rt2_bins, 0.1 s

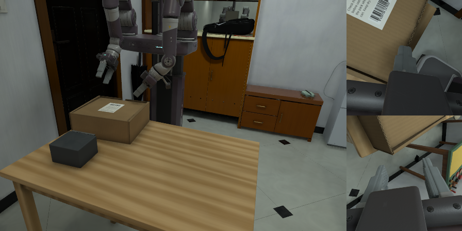R 399 -131 187, 67 1 -74, 74 2 67, 60. L 410 73 141, 26 -62 -74, -92 -38 0, 0. Base. Camera 1356 623 510, -86 -32 -41, -37 93 4

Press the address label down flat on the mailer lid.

0 128 124 133 127 127 128 91 123 130 123 128 127 128 251 128 128 128
